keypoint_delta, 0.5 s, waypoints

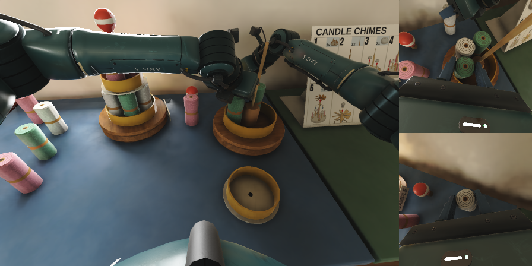R 133 297 627, -44 71 56, 78 0 62, 44. L 104 256 427, 37 70 61, 85 0 -52, 45. Base. Head 1 43. Camera 394, 0 68 73, 100 0 0

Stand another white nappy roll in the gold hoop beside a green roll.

R500497499504500504496500498 L500498500513500492487500508 B500500500
